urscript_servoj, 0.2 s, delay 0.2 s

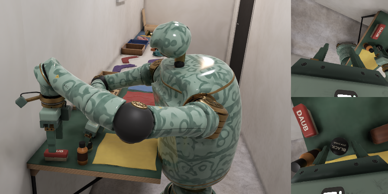R joints 82 31 -82 126 102 -132 157, 450 -113 35, 33 -11 -94, -33 -94 -1, 74. L joints 120 34 -92 89 146 -122 84, 550 177 218, -1 -1 -100, -22 -98 1, 67. Torso joints 222. Base. Camera 494 976 674, -24 -90 -36, -97 23 6
servoj([1.4265, 0.5420, -1.4278, 2.2041, 1.7811, -2.3059, 2.7379]) # right
rq_move(84) # right
servoj([2.1019, 0.6018, -1.5995, 1.5478, 2.5526, -2.1216, 1.4701]) # left
rq_move(100) # left
set_torso([0.222])
set_base([0.000, 0.000, 0.0000])

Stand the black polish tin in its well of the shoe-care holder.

servoj([1.4219, 0.5433, -1.4286, 2.2050, 1.7747, -2.3035, 2.7350]) # right
rq_move(96) # right
